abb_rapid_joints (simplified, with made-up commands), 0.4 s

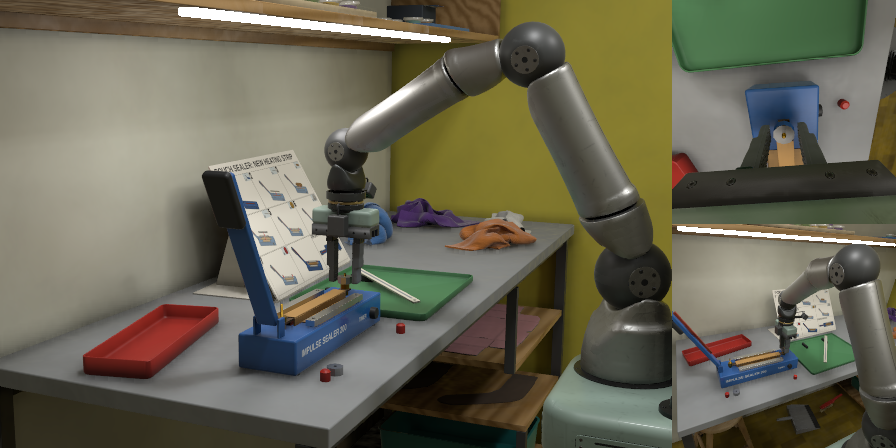R joints -26 21 -28 104 12 57 82, 525 30 94, 0 0 -100, -100 -2 0, 33. Torso joints 387. Camera -116 1472 452, 41 -90 -17, -91 -42 1
MoveAbsJ [-25.9,21.5,-27.6,103.7,11.7,57.4,82.4], v10, fine, tool0;
g_MoveTo 33.0;
Set_torso [386.8];

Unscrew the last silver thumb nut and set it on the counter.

MoveAbsJ [-34.0,23.5,-38.1,103.5,16.6,58.5,127.3], v150, fine, tool0;
